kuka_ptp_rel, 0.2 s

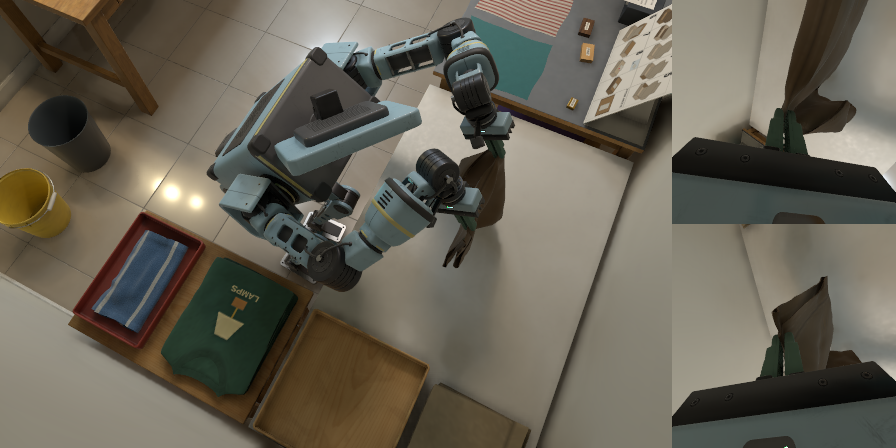R joints 155 21 -78 82 87 -102 -32, 580 -98 389, 53 -1 -85, -85 -5 -53, 5. L joints 154 25 -76 87 -93 102 -26, 571 117 384, 54 -2 -84, -84 -4 -54, 4. Torso joints 296. Base. Camera 556 -629 1543, -21 31 -93, 88 47 -4

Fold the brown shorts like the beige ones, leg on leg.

R: PTP_REL {A1 1.44, A2 -1.56, A3 -1.85, A4 -4.21, A5 -3.14, A6 3.12, A7 -4.92}
R: GRIP(0.0)
L: PTP_REL {A1 -0.66, A2 0.24, A3 -0.62, A4 0.02, A5 -3.97, A6 -3.42, A7 1.06}
L: GRIP(0.0)
